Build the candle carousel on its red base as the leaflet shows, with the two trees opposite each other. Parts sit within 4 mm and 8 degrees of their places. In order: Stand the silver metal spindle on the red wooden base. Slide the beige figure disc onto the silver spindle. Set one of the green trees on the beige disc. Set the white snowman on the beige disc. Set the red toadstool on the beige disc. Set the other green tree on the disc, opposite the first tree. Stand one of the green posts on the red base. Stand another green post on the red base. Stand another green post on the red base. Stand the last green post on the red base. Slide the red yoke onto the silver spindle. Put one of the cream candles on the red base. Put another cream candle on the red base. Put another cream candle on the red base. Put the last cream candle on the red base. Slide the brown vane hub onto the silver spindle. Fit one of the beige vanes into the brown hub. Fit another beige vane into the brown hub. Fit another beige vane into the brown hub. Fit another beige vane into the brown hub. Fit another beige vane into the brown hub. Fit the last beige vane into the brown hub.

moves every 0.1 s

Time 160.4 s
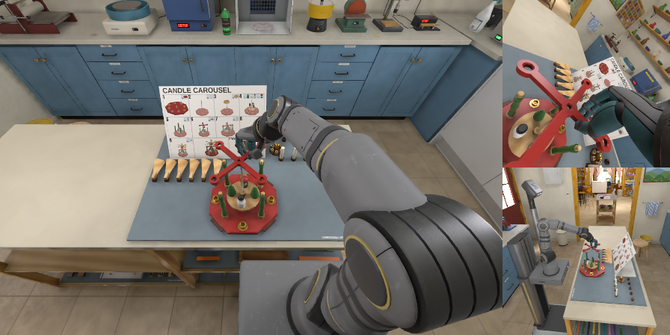C552 R499615355500600500429500571008t512529604i519550605m506550605e536546265 E500552

hold
R503503500499500502500
R505506499499500503500
R506508499
R505510499499500502500
R503514501
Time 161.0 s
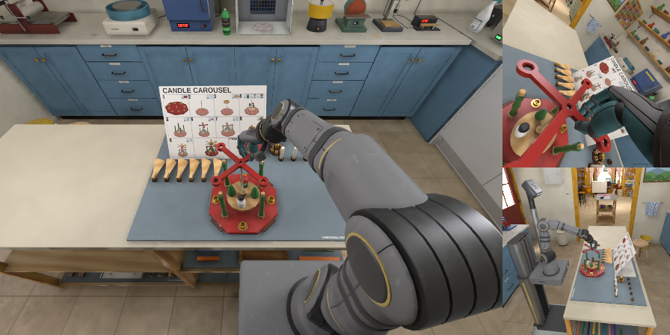C552 R500617354498600499429499571008t512529604i519550605m506550605e536546265 E500552

R501520503
R501525505
R501528506500499500500
R501529505
R501527503
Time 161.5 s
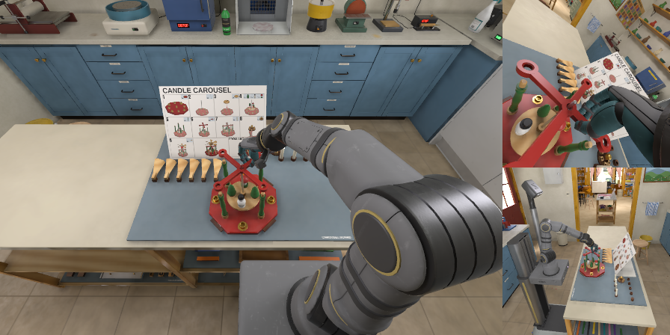C552 R501626356497600498429499570008t512529604i519550605m506550605e540546271 E500552

R501519501
hold
R501504500
hold
hold
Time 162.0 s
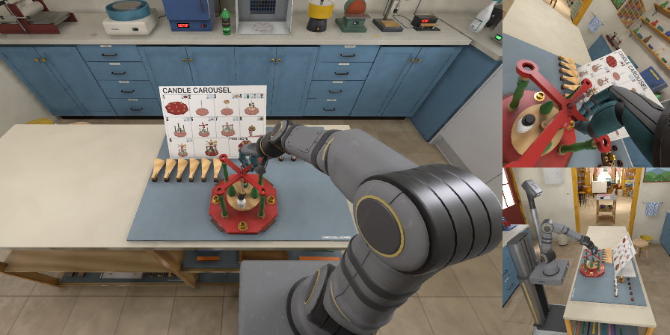C552 R501631356497600498429499570008t512529604i519550605m506550605e542547274 E500552

hold
R501502501
R500505501
R500508501
R500509501
R501511501
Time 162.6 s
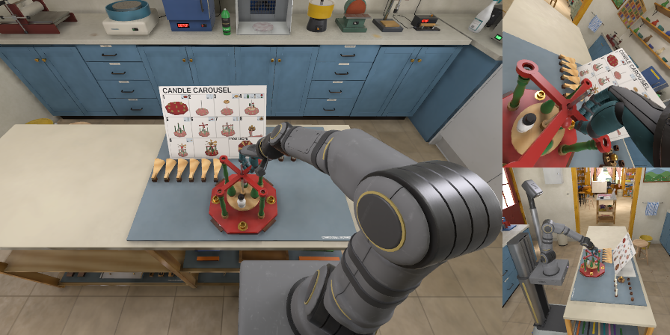C552 R501633356497600498429499570008t512529604i519550605m506550605e542547276 E500552

R501511500
R501509500
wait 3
Rt500514495i500494498m499493497
Rt500505498i500498499m500498499
Rt500499500i500501500m500501500
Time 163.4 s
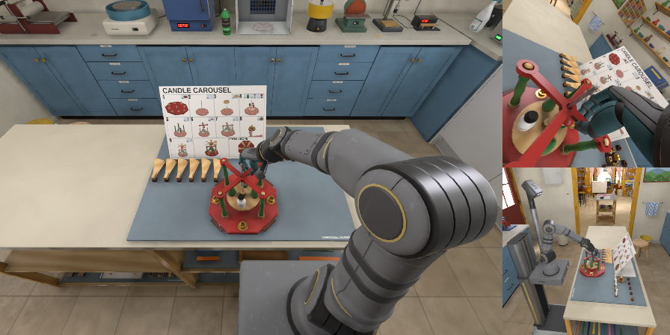C552 R501636356497600498429499570010t512528604i520551605m506550605e543548278 E500552

Rt500499500i499501500m500501500
Rt500498500i499502500m500502500
Rt500498500i500502500m500502500
Rt500496500i500504500m500504500
Ri500503500m500504500
Ri500502500
Ri501501500
Rt501500500
hold
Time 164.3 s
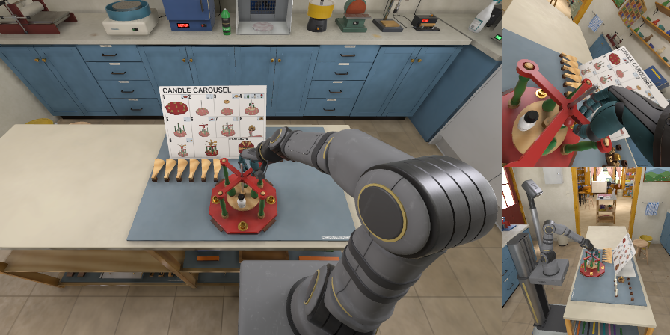C552 R501636356497600498429499570020t512523604i520556605m506556605e544548278 E500552

hold
R501489501
R501478502500499500500t500499500i500501500
R506471507501497501500
R512472515501495502500i500501500m499501500
R522481529502492503500t500499500
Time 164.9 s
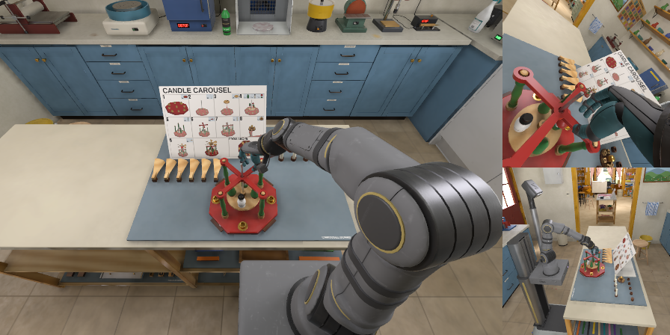C552 R502629358497600499427498568022t513522604i520557605m506556605e542547275 E500552

R531491543502489504500t500499500i500501500
R538505553502487504500m500501500
R542516557501486503500t500499500
R542524558501487501500
R541528557501488500500
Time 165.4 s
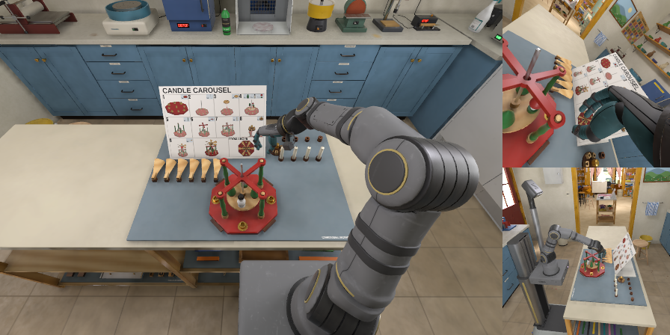C552 R515630376492600500417494555024t512521604i520558605m505558605e555555293 E500552

R540530557501488498500
R539532556501488497500
R538536554501488495500
R535539549501489495500
R528540539501490495500
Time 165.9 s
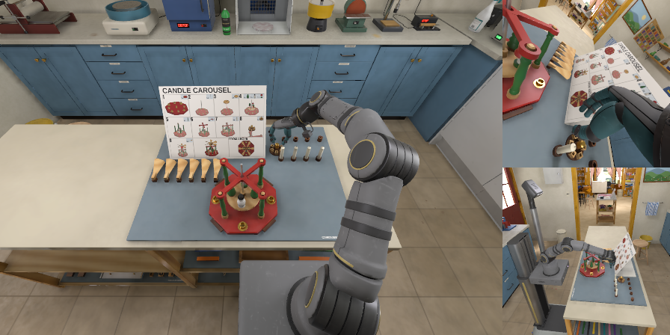C552 R530643397496600499409497541024t512521604i520558605m505558605e561576315 E500552

R520536527501492496500
R511525515
R505514507
hold
hold
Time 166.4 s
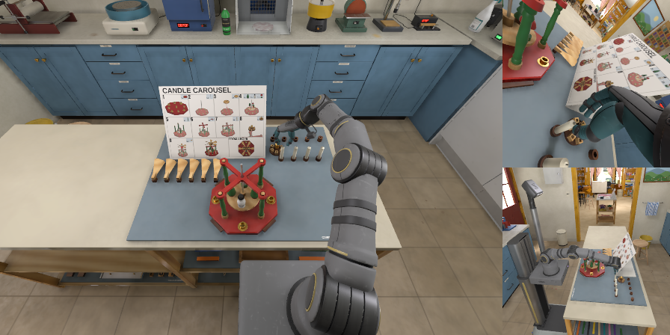C552 R535653404500600499406500534024t512521604i520558605m505558605e559590322 E500552

hold
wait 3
R500499499
hold
hold
R500499500
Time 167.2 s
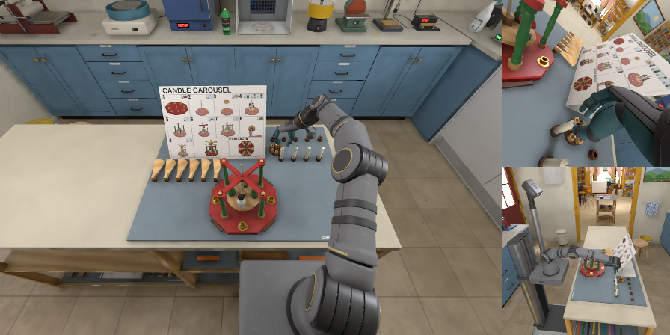C552 R535653404500600500406500534024t512521604i520558605m505558605e560589322 E500552

R500499500
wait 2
R501509499500500499500
R502518499t500503500i500498500m500497500
R502525499t500505500i500496500m500495500
R501525500m500495500
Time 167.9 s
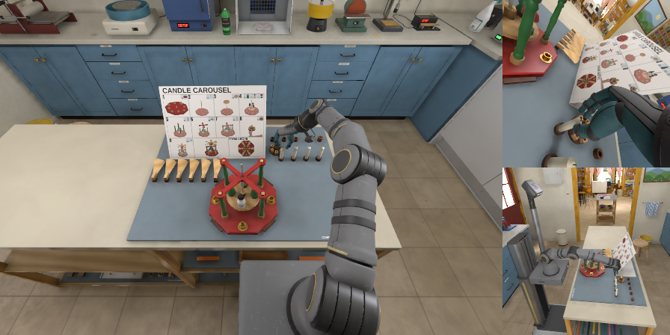C552 R535658404500600499406501534018t513524604i520555605m505555606e560591322 E500552

R501518500t500504500i500496500m500494500
Rt500504500i500496500m500494500
Rt500504500i500496500m500494500
Rt500504500i500496500m500494499
Rt500499500i500495500m500499499
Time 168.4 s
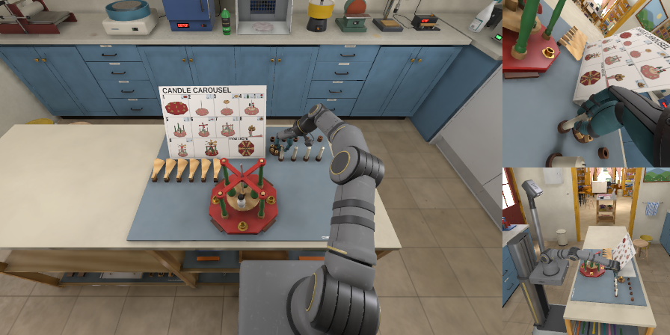C552 R535661404501600500406501534009t513527605i520550605m505548606e560593323 E500552

R500500500
Ri500495500
Rt500504499i499500500m500498500
R500494500t501509498i499499499m500497499
R500485500i499499499
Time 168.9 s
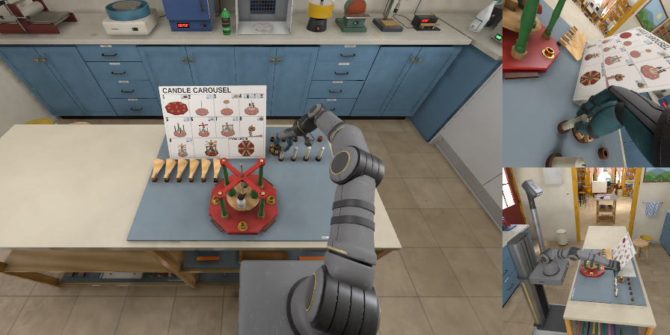C552 R535661404501600500406501534007t513528604i520548605m505548605e560593323 E500552

R498474498500498500500t501509498i499497499m500496498
R494467495500495500500
R484465488500489500500i499496498
R470467480499483499500m499495498
R458472472499478499500
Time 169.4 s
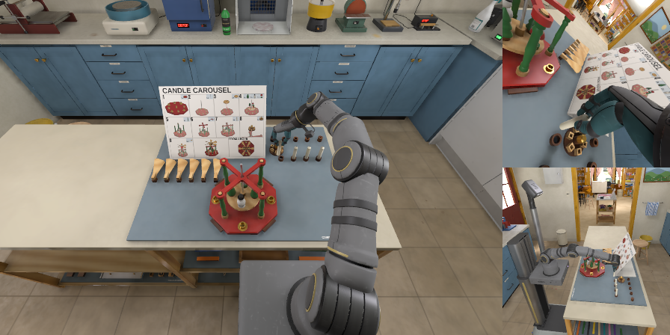C552 R531650401501600500403501526007t513528604i520548605m505548605e558587321 E500552

R449478465499475499500
R444485460499474500500t500508497m500495498
R441490457499474500500t500510497i499496499
R441496457499474501500i499495499
R443504457500474501500m500494497
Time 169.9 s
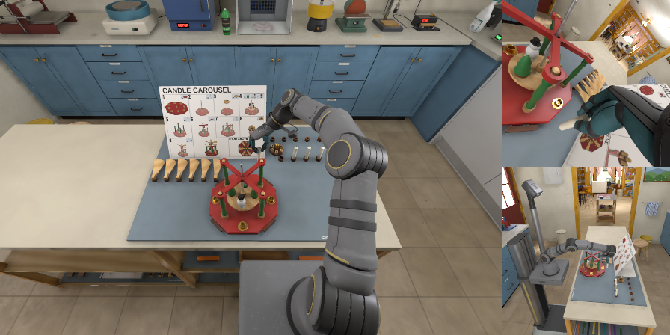C552 R508644385502600500401502488006t513529604i520548605m505548605e553578318 E500552

R451512463500476501500
R462520471500480500500
R476520481500486500500
hold
hold
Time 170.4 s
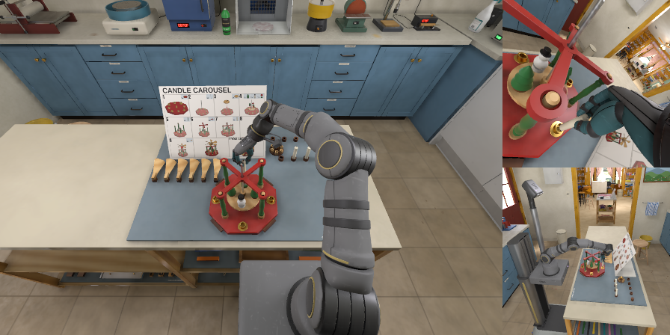C552 R495650376502600500406502467006t513528604i520547605m505548605e548578319 E500552

hold
R500500500
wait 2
R501503500500500501500
R502507499501499502500
R502510499
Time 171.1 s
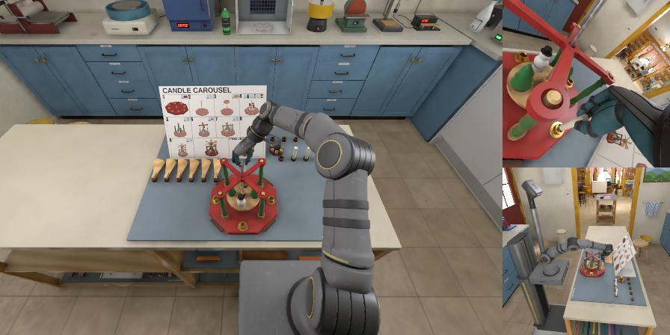C552 R495651376501600500406501466006t513528604i520547605m505548605e548579320 E500552

R502511499
R501512500
R501513500
R501510500
hold
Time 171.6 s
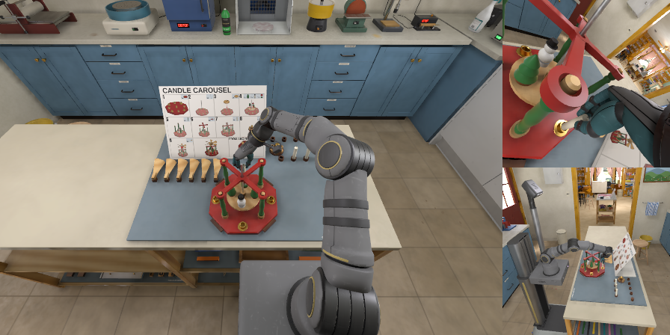C552 R495656376500600501406500466006t513528604i520547605m505548605e549581320 E500552

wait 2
Rt500505498i500498499m500497498
Rt500501500i500501500m500500501
Rt500499500m500501500
Rt500498500i500502500m500502500
Rt500498500i500502500m500502500
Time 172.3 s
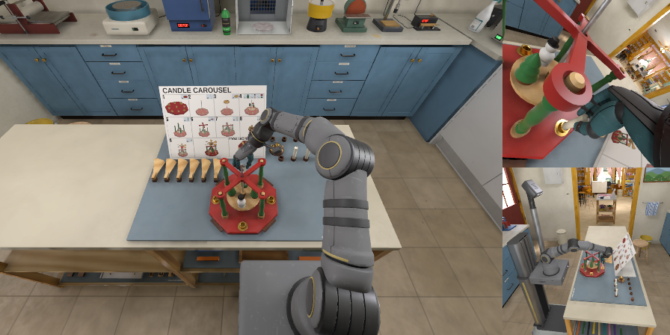C552 R496657376500600501406500466010t513526605i520549605m505549605e549581321 E500552

Rt500497500i500503500m500503500
Rt500495500i500507500m500507500
Rt500497500m500506500
hold
hold
hold
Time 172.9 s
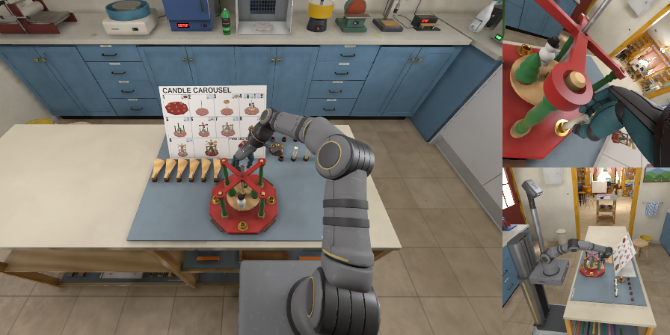C552 R496657376500600501406500466021t513522605i520556605m505556605e549581321 E500552

hold
R500487500
R501475500
R503465501500502500500
R509463503500505500500t500499500i500501500m500501500
R523466509500511501500
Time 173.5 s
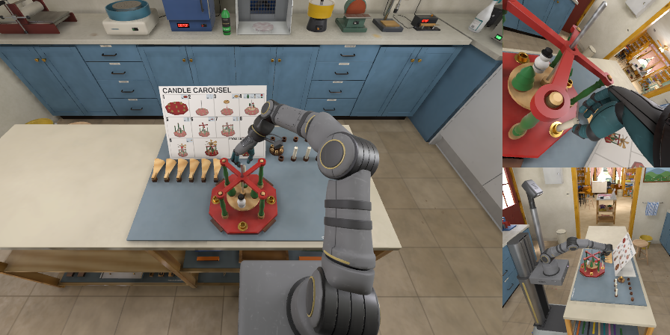C552 R496648376500600501406500467021t513522605i520556605m505556605e549577318 E500552

R539471516500516501500
R555479523499520501500
R564488527499523500500t500499500i500501500m500501500
R569497529499524500500
R570502530500524500500
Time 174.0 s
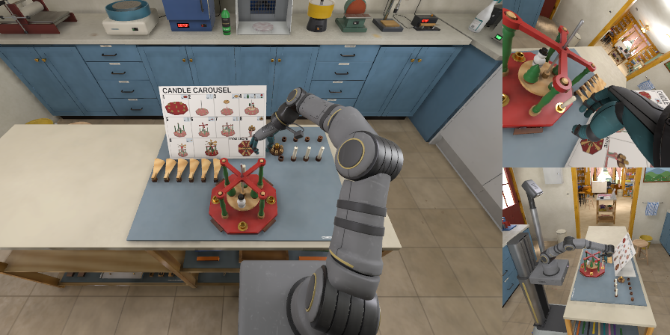C552 R515641384499600500400499492024t513521605i520558605m505558605e557574315 E500552

R571505530500524500500
R571506530500524500500
R571507530500524500500
R571509529500524500500
R569514529500524500500
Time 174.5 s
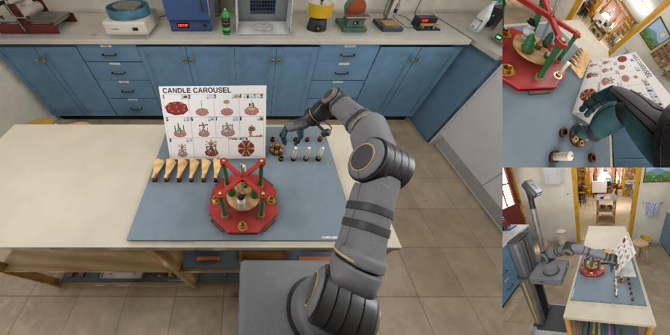C552 R540643395499600500402499521024t512521605i520558605m505558605e565580316 E500552

R565520527500524500500
R552525522500521500500
R537527515500516499500
R521520508500510499500
R510512504
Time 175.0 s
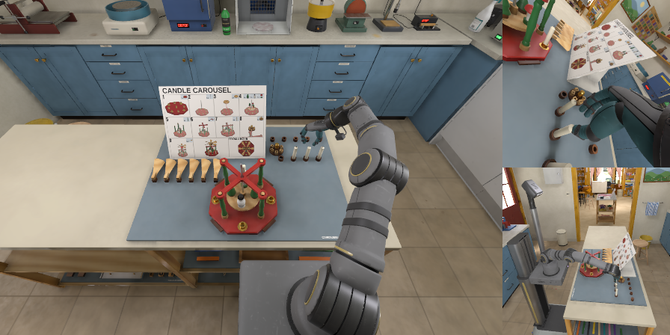C552 R561651403499600500412499548024t512521605i520558605m505558605e569591319 E500552

hold
hold
hold
hold
R500509500
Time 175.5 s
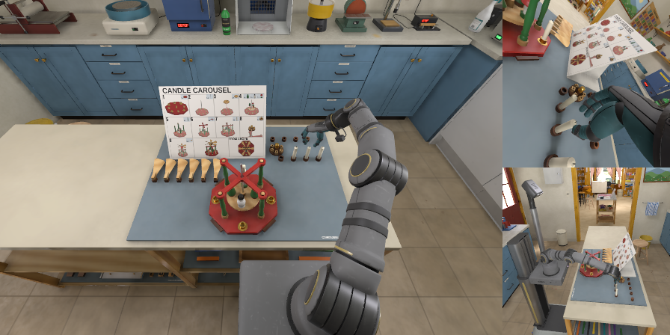C552 R563653404500600500413500550024t512521605i520558605m505558605e569591319 E500552

R500517500499500500500t500503500i500497500m500497500
R500524500t500505500i500495500m500494500
R500524500t500505500i500495500
R500518500t500505500i500495500m500494500
Rt500504500i500495500m500494500
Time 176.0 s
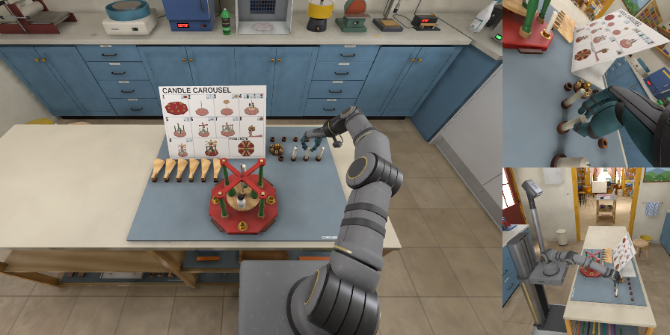C552 R563661404500600499413500550012t513526605i520552605m505551606e570595320 E500552

Rt500504500i500495500m500494500
Rt500505500i500495500m500494500
Rt500500499i500494500m500499500
Rt500503499i500499500m500498499
R500499500t501508498i499498499m500496498
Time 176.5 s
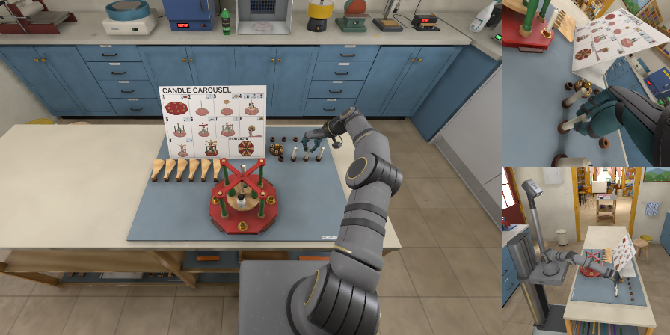C552 R563661404500600499413500550008t513527605i520548606m505548606e570596320 E500552

R500490500t501512497i499497498m500494497
R500481499t501510497i499497498m500495497
R498472497
R494468492m499495498
R484467481t500508498
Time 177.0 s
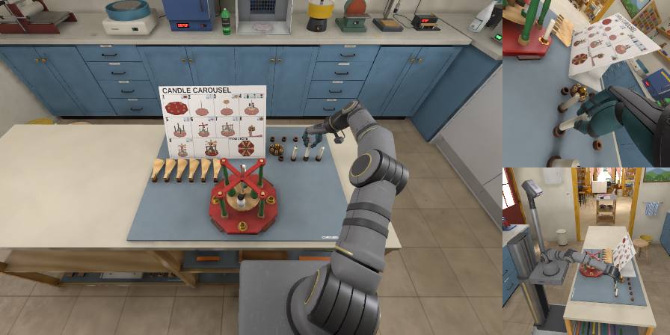C552 R562655403500600499413500550007t513529604i520548605m506548605e569591319 E500552

R474470469
R465475457
R459482449t500510497i499495499
R456489444t500511496m500494497
R456493443i499495498
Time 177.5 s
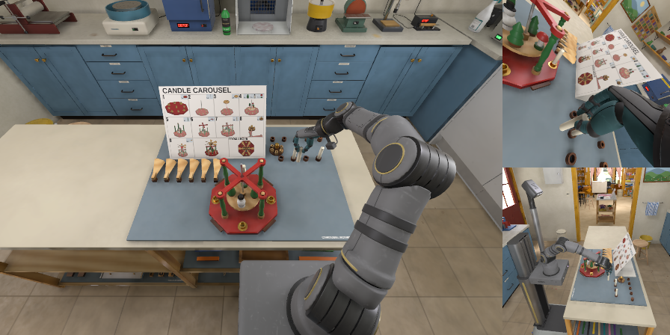C552 R548645386500600500414500550006t513529604i520548606m505548606e568569306 E500552

R456495442
R456495442i499495498
R456497442
R457499443
R459506445
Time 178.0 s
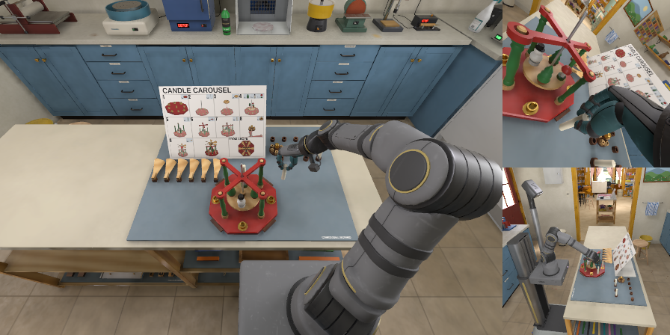C552 R530644364500600500414500550006t513529604i520548605m506547606e561555290 E500552

R462512448
R470518459
R480521471
R489517485
R495510493t500509498i499496499
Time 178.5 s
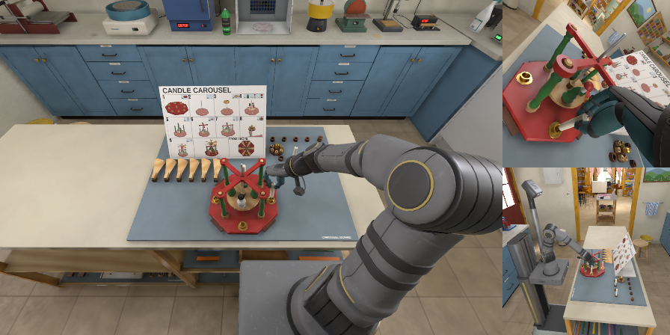C552 R521650351500600499414500550006t513529604i520548605m506547606e556551284 E500552

Rt500508498i499497499m499495498
hold
hold
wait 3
R501500501
R501500502500501500500
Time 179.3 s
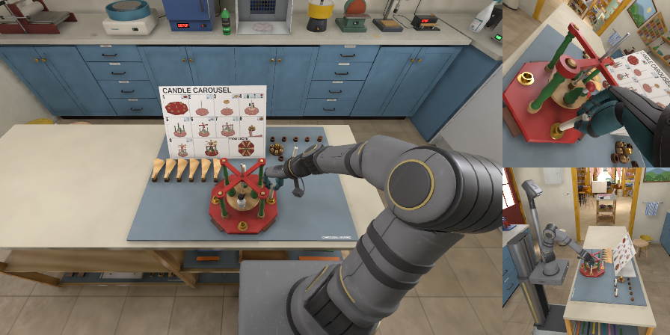C552 R520651350500600499413500550006t513528605i520548605m505547606e556551284 E500552

hold
R501500501
hold
hold
R501503499502499500500
R502506498503499500500
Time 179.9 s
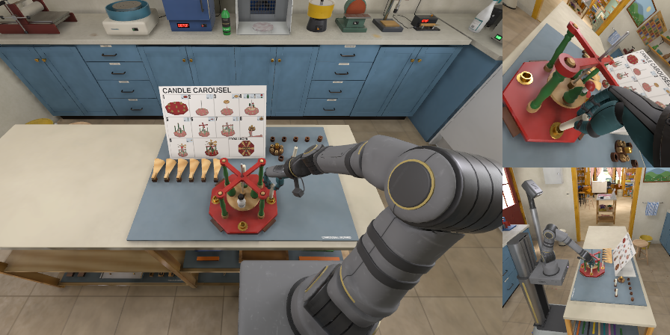C552 R521651351500600500414500551006t513528605i520548605m505547606e556551284 E500552

R502509498
R501511499
R501513500
R500513500
R500510500
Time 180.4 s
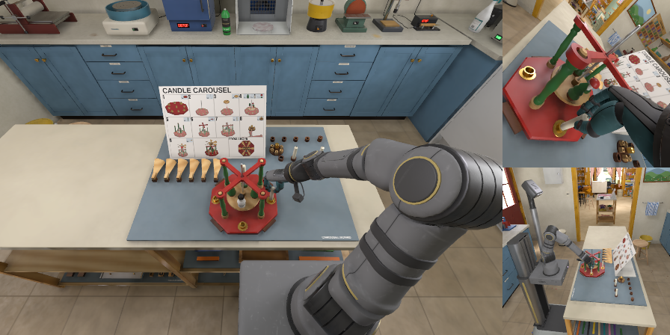C552 R521655350500600502413499550006t513528605i520548605m505547606e559553286 E500552

hold
hold
hold
Rt499510497i499496499
Rt499511496i499495498
Rt499508498i499496499
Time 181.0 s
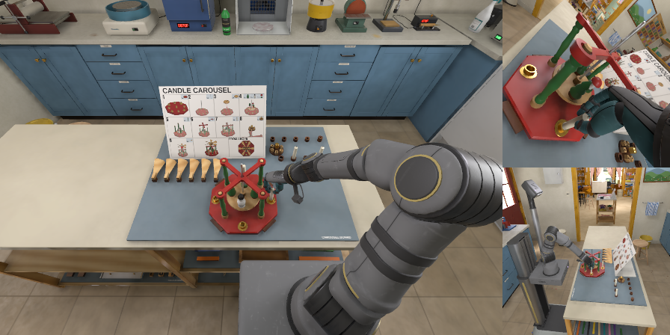C552 R521657350500600502413499550006t512529604i520548605m505547606e560553287 E500552

Rt500503499i500499499m500498499
Rt500499500i500501500m500501500
Rt501498500i500502500
Rt500498500i500502500m500502500
Rt500498500i500503500m500503500
Rt500495500i500506500m500508500
hold
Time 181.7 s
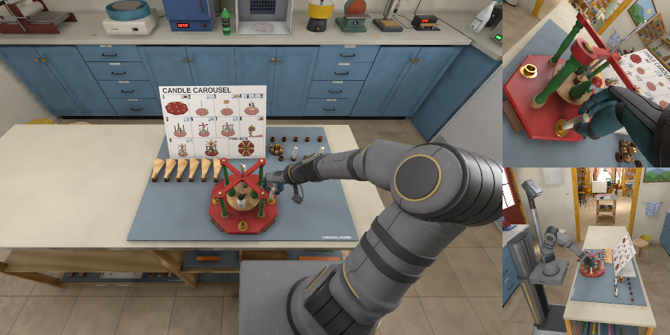C552 R521657350500600502413499550014t513525605i520552605m505552606e560553287 E500552

Rt500497500i500504500
hold
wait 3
R501487501
R501475501i500501500
R502466503
